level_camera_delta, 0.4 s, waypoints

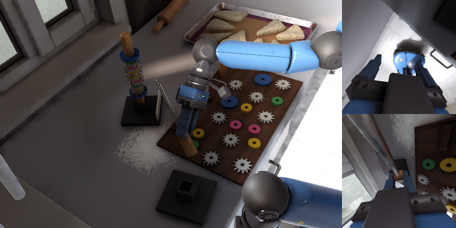R -36 705 609, -33 71 -62, 39 71 59, 25. L 104 736 293, 0 100 0, 14 0 99, 94. Base. Camera 818, -7 72 69, 99 10 0

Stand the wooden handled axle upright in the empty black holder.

R500491465514464531475 L500500500 B500500500
